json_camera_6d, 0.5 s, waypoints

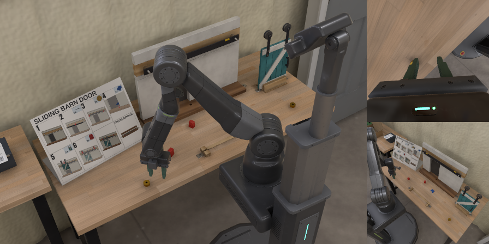R -104 209 1827, 5 73 68, 97 14 -21, 44. Base. Camera 1430, -4 -74 -67
{"arm": {"position": [-0.104, 0.209, 1.827], "rotation": [0.250, -0.668, 0.701, 0.967, 0.137, -0.214], "gripper": 0.044}, "base": [0.000, 0.000, 0.000]}

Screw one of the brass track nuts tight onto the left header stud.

{"arm": {"position": [-0.150, 0.209, 1.809], "rotation": [0.004, -0.676, 0.737, 0.999, -0.033, -0.036], "gripper": 0.044}, "base": [0.000, 0.000, 0.000]}
